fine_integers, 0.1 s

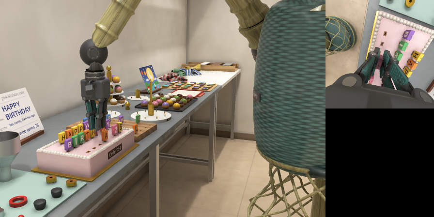R 699 -83 144, 0 -1 -100, 92 -40 0, 11. Base. Camera 542 972 447, -5 -97 -23, -100 6 0
69854,-8262,14401,26255,17141,-15,1123,0,0,0

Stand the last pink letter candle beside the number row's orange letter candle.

69873,-8354,12584,26266,17147,126,35,17,1,-2
